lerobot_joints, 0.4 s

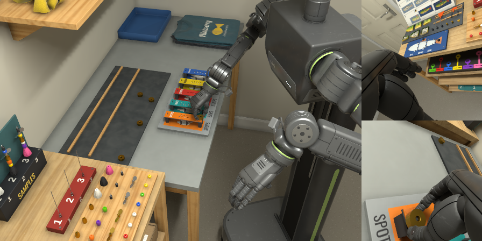R joints -31 52 -16 127 11 -44 36, 310 -249 884, 0 1 -100, 97 24 0, 11, tips 10 21 104, 13 52 105, 6 37 54, -8 35 48, -18 34 44. L joints 116 104 -101 136 -109 77 -137, 380 387 1207, 0 0 -100, -99 -17 0, 81, tips 13 10 103, 18 -89 104, 3 -90 105, -11 -90 102, -24 -88 86. Torso joints 874. Base. Camera 668 915 1963, -17 -72 -67, -97 25 -2
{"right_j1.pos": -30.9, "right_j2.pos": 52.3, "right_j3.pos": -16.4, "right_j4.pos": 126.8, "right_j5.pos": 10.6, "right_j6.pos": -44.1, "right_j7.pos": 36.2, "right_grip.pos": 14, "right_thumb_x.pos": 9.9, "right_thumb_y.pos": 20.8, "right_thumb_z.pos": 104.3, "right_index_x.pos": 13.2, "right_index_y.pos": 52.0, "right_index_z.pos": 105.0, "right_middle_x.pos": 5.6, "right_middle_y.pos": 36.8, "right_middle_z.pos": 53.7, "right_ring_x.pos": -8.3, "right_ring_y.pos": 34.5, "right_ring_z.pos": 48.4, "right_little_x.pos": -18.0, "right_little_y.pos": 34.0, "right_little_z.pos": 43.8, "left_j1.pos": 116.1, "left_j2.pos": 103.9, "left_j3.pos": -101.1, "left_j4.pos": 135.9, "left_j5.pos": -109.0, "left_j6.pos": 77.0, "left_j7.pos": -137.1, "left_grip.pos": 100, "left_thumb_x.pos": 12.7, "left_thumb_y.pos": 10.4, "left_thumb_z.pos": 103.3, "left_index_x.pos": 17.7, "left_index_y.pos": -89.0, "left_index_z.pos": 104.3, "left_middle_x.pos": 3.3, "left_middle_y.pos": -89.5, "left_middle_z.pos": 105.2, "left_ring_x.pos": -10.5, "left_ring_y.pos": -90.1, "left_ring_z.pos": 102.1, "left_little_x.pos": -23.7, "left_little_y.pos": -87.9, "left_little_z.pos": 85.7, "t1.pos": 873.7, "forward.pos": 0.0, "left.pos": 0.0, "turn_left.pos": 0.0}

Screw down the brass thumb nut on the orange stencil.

{"right_j1.pos": -31.6, "right_j2.pos": 21.1, "right_j3.pos": -11.0, "right_j4.pos": 129.2, "right_j5.pos": -18.3, "right_j6.pos": -70.5, "right_j7.pos": 55.8, "right_grip.pos": 0, "right_thumb_x.pos": 16.7, "right_thumb_y.pos": 30.6, "right_thumb_z.pos": 102.4, "right_index_x.pos": 13.3, "right_index_y.pos": 48.3, "right_index_z.pos": 103.3, "right_middle_x.pos": 5.6, "right_middle_y.pos": 37.6, "right_middle_z.pos": 52.7, "right_ring_x.pos": -8.4, "right_ring_y.pos": 34.8, "right_ring_z.pos": 48.0, "right_little_x.pos": -18.0, "right_little_y.pos": 35.0, "right_little_z.pos": 42.8, "left_j1.pos": 116.1, "left_j2.pos": 103.8, "left_j3.pos": -101.1, "left_j4.pos": 135.8, "left_j5.pos": -109.0, "left_j6.pos": 77.0, "left_j7.pos": -137.1, "left_grip.pos": 100, "left_thumb_x.pos": 12.7, "left_thumb_y.pos": 10.4, "left_thumb_z.pos": 103.3, "left_index_x.pos": 17.7, "left_index_y.pos": -89.0, "left_index_z.pos": 104.3, "left_middle_x.pos": 3.3, "left_middle_y.pos": -89.5, "left_middle_z.pos": 105.2, "left_ring_x.pos": -10.5, "left_ring_y.pos": -90.1, "left_ring_z.pos": 102.1, "left_little_x.pos": -23.7, "left_little_y.pos": -87.9, "left_little_z.pos": 85.7, "t1.pos": 873.3, "forward.pos": 0.0, "left.pos": 0.2, "turn_left.pos": 0.0}
